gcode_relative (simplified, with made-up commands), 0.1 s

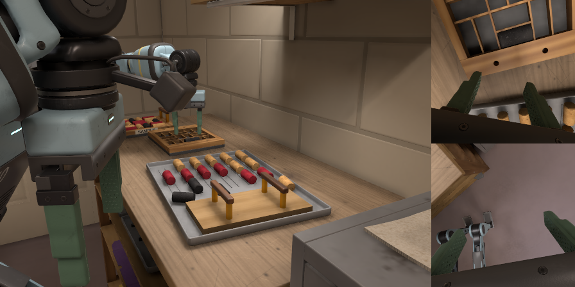R 403 -364 192, 0 0 -100, 0 -100 0, 110. L 447 412 78, 0 0 -100, 100 -6 0, 60. Base. Camera 509 -666 369, 2 95 -30, 100 -3 -2

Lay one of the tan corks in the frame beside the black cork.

T2 G91 G1 X-2.0 Y-7.9 Z-0.1 A0.0 B0.0 C-4.1 S60.2
